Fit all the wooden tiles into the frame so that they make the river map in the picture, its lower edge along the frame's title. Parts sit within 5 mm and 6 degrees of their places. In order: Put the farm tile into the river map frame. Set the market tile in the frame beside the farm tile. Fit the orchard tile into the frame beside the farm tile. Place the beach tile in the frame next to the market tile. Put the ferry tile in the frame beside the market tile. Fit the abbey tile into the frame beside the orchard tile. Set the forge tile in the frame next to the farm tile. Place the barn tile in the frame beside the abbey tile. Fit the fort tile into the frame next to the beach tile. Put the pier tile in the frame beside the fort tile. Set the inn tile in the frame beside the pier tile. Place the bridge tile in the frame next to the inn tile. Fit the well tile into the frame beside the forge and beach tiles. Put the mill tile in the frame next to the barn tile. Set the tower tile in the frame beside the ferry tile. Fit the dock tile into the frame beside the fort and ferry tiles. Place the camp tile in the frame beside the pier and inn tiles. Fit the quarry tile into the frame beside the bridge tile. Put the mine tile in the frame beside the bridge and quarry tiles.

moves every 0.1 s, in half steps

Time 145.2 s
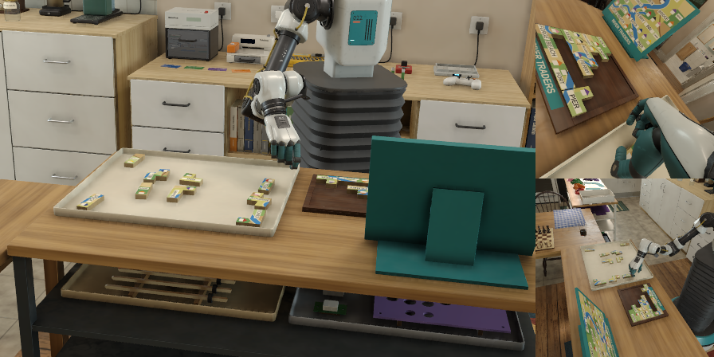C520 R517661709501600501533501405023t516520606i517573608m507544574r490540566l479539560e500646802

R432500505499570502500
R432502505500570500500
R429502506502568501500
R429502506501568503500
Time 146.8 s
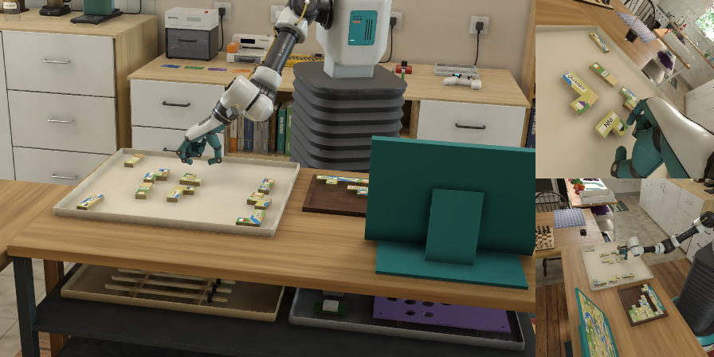C520 R460664713501600501400501503023t516520606i517573608m507544574r490540566l479539560e498637790

R453518505500550500500
R471514503499530502500
R487510503501514503500
hold
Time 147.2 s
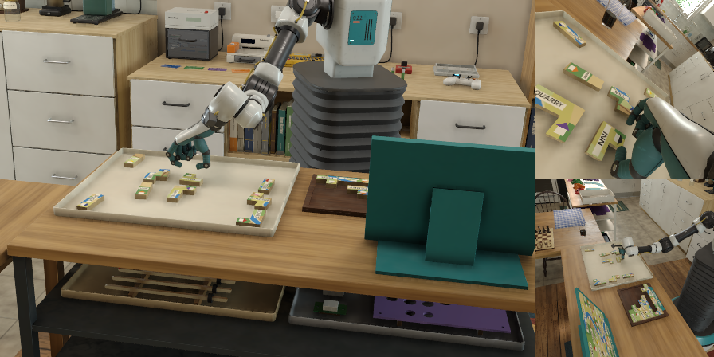C520 R455667713500600501403500523023t516520606i517573608m507544574r490540566l479539560e499633785

hold
hold
R502510501498500499500
R500520500
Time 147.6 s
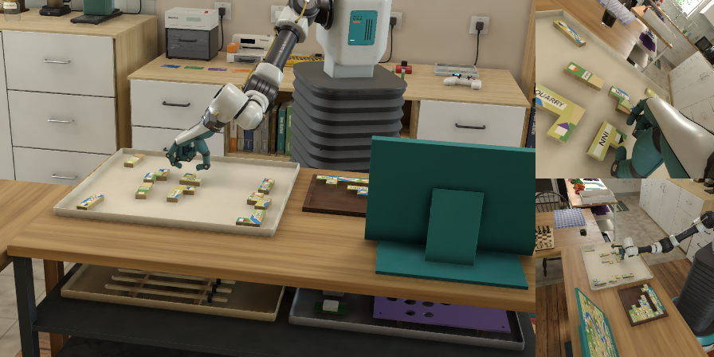C520 R455668713501600500403501523023t516520606i517573608m507544574r490540566l479539560e499633784

R500528500
R502528501499498502500
R502522501
R501514503
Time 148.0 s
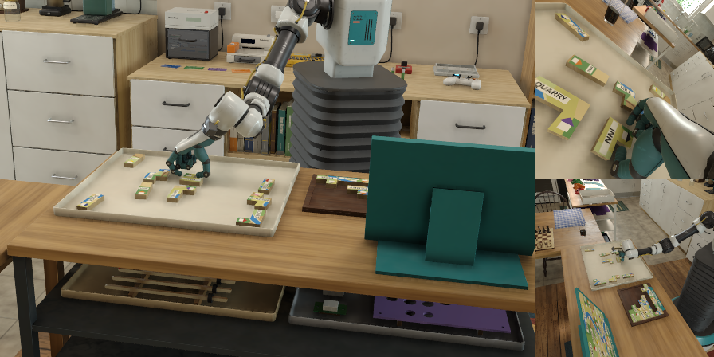C520 R455673712500600500402500522023t516520606i517573608m507544574r490540566l479539560e500634785

hold
hold
Rt501506500i501494500
Rt501512500i501488500
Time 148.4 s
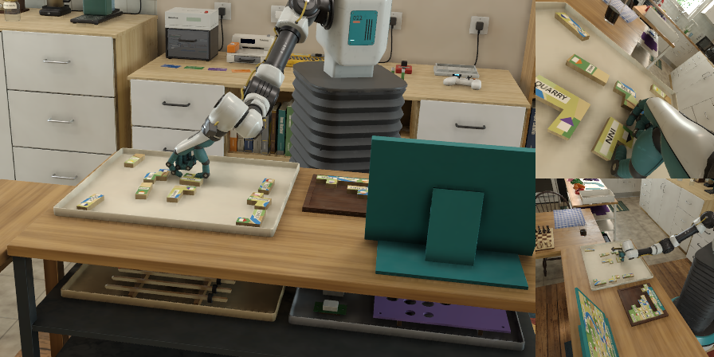C520 R455673713500600500402500522019t517523607i517570608m507544574r490540566l479539560e500634785

Ri501488500
Rt500508500i500495500
Rt500497498i501498498
Rt500501497i501494496m500500498r500500498l500500498
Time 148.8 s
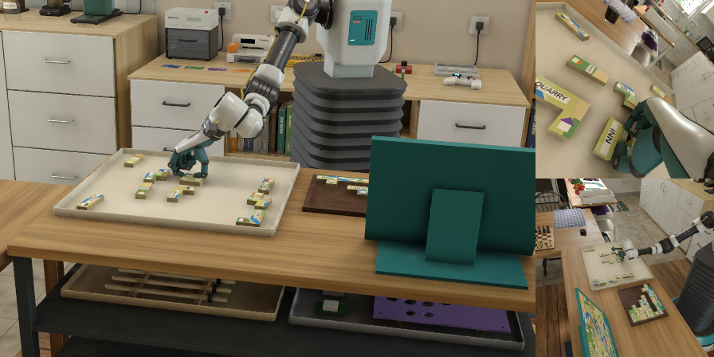C520 R455673713500600500403500522013t517526607i518565608m507544574r490540566l479539560e500634785

Rt501505496i502491495m500500497r500500497
Rt500508497m500500497l501500497
Rt501510497i502489496m500500497r500500497
Rm500500497r500500497l501501497
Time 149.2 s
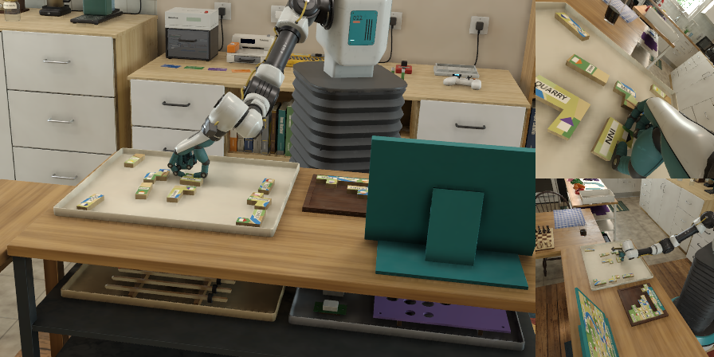C520 R455673713500600500402500522012t517527607i518565608m507544570r490540562l479539556e500634785

Rm500500497r500500497
Rm500500497r500500497l500500498
Rm500500497r500500497l500500498
hold
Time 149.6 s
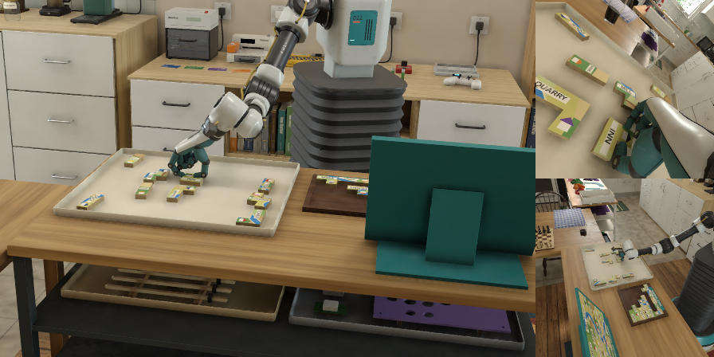C520 R455673713500600500402500522012t517527607i518565608m507544566r491540559l479540553e500634785

R502496501m500500497r500501498l500501498
R502484501
R504468502500498500500
R509456505500492500500m500501499r499501499l500501499
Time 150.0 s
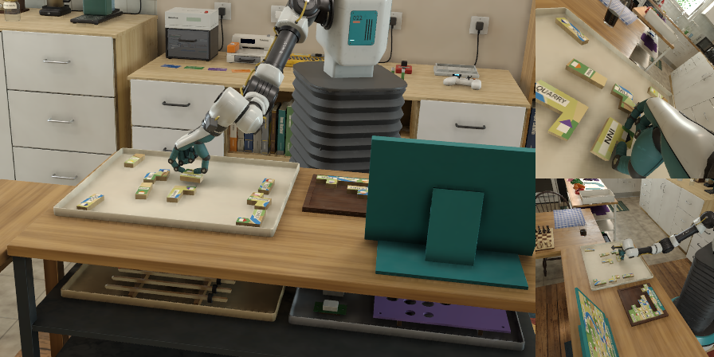C520 R455669713500600500402500521012t518527607i518565608m507544563r491541557l479541552e499634785

R521454507500476500500
R537460508500456500500
R549476510500442500500t500509495r500501499
R554490512500434500500
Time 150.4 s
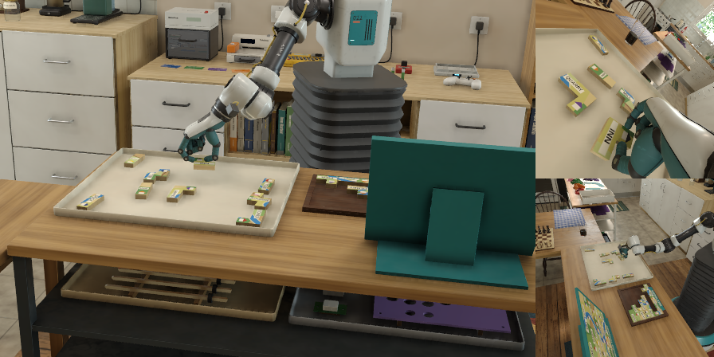C520 R463662714500600500401500490013t518527607i518565608m507545563r490542556l478541551e496638792

R557498511500432500500
R559500512500430500500
R559500512500432500500
R557500511501432498500
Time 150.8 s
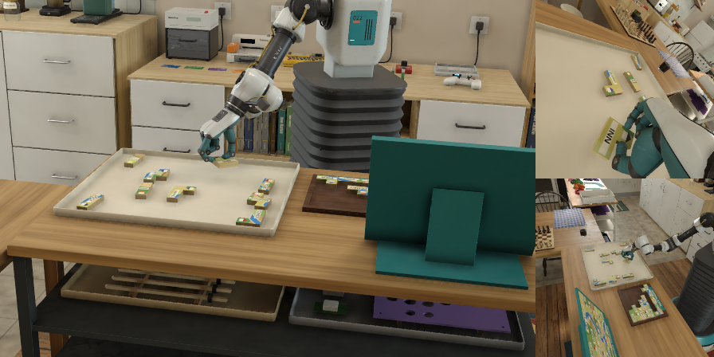C520 R474662716499600500417500444013t518527607i518565608m507545563r490542556l478541551e491642804

R557500511499432497500
R557502511499430497500
R559502512498430499500
R557500511500432500500
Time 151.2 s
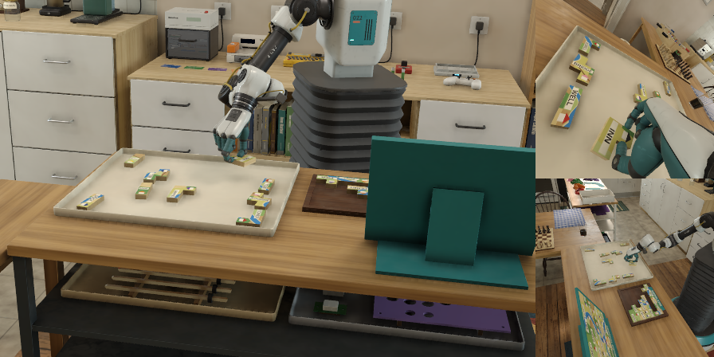C520 R486662718500600500453500412013t518527607i518565608m507545563r490542556l478541551e483641814

R558500510501432498500
R558500510501430498500
R557502511499432497500
R557502511499432497500
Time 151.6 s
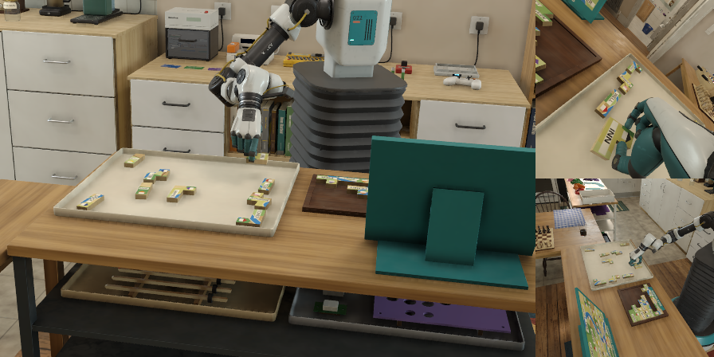C520 R497662721500600500499500400013t518527607i518565608m507545563r490542556l478541551e475636819

R556500509501432498500
R556500509500430500500
R556500509499432497500
R558500510499432497500
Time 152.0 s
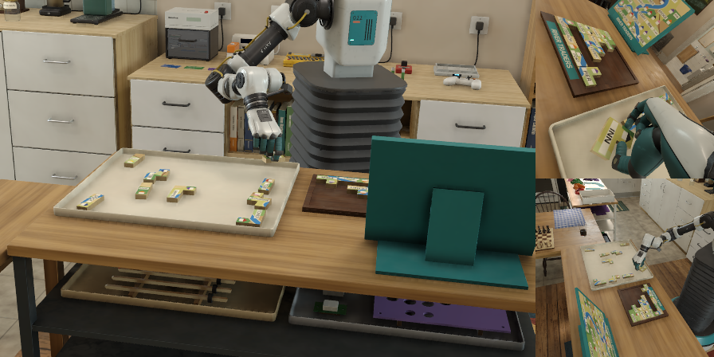C520 R509662723500600500546500411013t518527607i518565608m507545563r490542556l478541551e472633818

R556500509501432498500
R556502509501432498500
R556502509500434500500
R554500510500438500500
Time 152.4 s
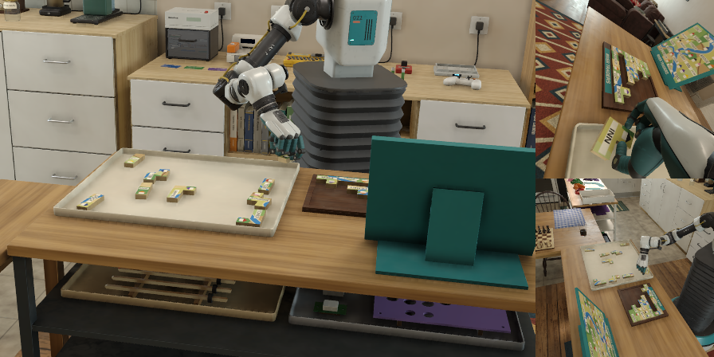C520 R520662724500600500582500442013t518527607i518565608m507545563r490542556l478541551e479637811

R541500508500450500500
R525500504501468498500
R512500502500486500500
R506500501500496500500
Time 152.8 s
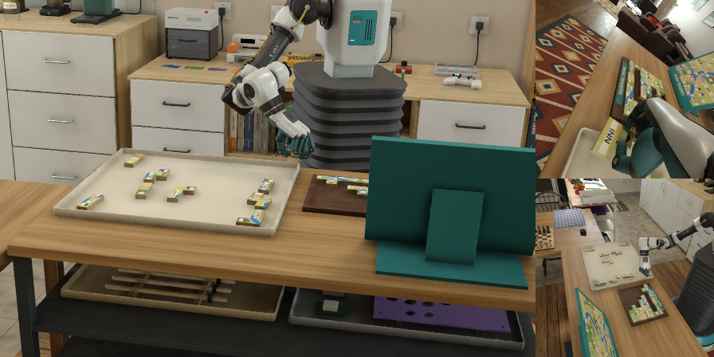C520 R525661725500600500591500460013t518527607i518565608m507545563r490542556l478541551e485639806

hold
hold
hold
B503498504
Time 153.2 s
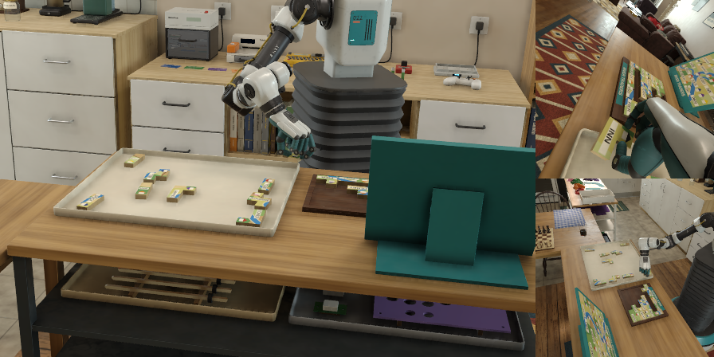C520 R525661725500600500592500460013t518527607i518565608m507545563r490542556l478541551e486640805

B511494517
B523489534
B533485548
R501506494 B538483555
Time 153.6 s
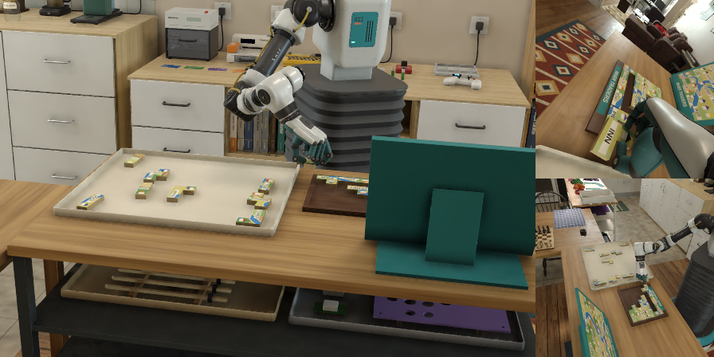C520 R537662709500600500595500470013t518527607i518565608m507545563r490542556l478541551e488640788

B537483554
B532485547
B523489535
B512495518
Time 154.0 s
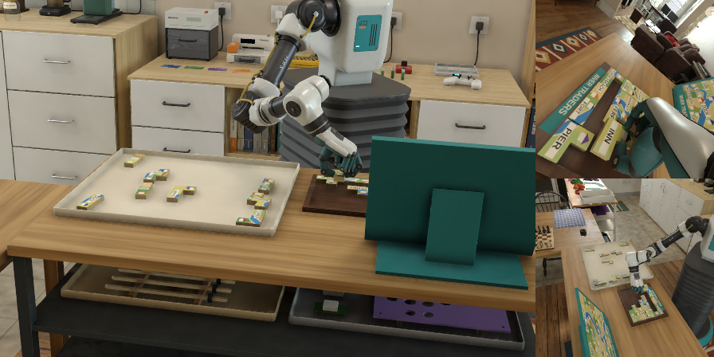C520 R553662691500600501598500482013t518527607i518565608m507545563r490542556l478541551e496640762

hold
hold
hold
hold
